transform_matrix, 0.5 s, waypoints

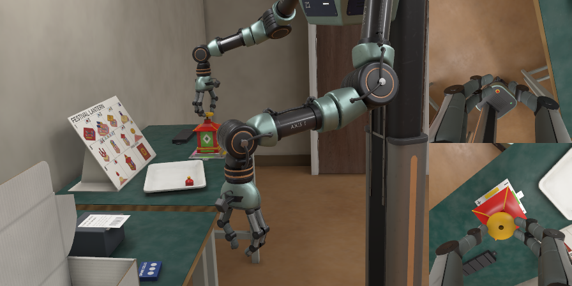R 362 -629 182, -1 0 -100, 79 61 -1, 43, tips 0 -30 145, 12 31 147, -12 30 146. L 461 394 94, 1 0 -100, 68 -74 0, 26, tips 0 22 146, 12 -20 146, -12 -20 146. Base. Camera 658 1337 583, -15 -95 -26, -98 18 -7
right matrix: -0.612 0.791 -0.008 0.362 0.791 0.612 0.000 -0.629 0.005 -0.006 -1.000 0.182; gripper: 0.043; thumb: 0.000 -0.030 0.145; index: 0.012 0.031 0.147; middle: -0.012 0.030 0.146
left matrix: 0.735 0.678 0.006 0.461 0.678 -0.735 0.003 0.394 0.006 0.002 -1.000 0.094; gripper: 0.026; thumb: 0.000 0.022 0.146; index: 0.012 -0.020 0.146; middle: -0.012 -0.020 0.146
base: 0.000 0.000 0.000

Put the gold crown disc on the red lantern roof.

right matrix: -0.619 0.785 0.000 0.362 0.785 0.619 0.002 -0.630 0.001 0.001 -1.000 0.168; gripper: 0.029; thumb: 0.000 -0.019 0.142; index: 0.012 0.021 0.145; middle: -0.012 0.021 0.145
left matrix: 0.735 0.678 -0.004 0.461 0.678 -0.735 0.000 0.394 -0.004 -0.003 -1.000 0.094; index: 0.012 -0.021 0.147; middle: -0.012 -0.021 0.147
